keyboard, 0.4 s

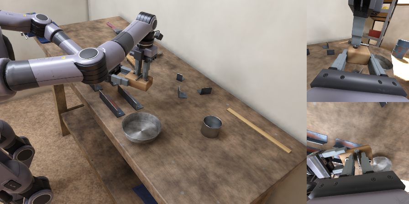R 5 557 878, -1 100 0, 88 1 -47, 23. L -41 592 887, 91 1 -42, -42 1 -91, 61. Camera 715, 6 62 78, 100 -9 0

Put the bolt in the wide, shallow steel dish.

R> r3 x23 L> x10
